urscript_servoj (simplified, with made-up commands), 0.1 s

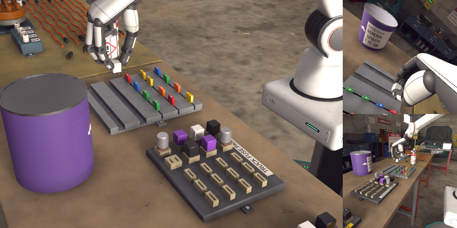R joints 24 7 106 13 39 -47, 628 -182 95, 0 -1 -100, 100 -5 0, 17, tips 22 47 176, 33 85 178, 9 86 178, -14 58 81, -31 59 73. Torso joints 372. Base. Camera 1001 733 532, -43 -74 -52, -87 50 2
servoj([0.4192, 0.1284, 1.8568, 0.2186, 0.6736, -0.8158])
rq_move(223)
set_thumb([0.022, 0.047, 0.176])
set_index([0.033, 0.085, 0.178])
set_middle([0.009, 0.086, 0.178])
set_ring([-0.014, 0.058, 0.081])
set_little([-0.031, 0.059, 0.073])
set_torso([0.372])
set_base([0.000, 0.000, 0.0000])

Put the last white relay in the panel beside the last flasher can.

servoj([0.2932, 0.0739, 1.9001, 0.1155, 0.6481, -0.6269])
rq_move(251)
set_thumb([0.023, 0.065, 0.170])
set_index([0.032, 0.073, 0.174])
set_middle([0.008, 0.077, 0.174])
set_ring([-0.015, 0.060, 0.080])
set_little([-0.031, 0.060, 0.072])
set_base([0.000, 0.000, -0.0002])
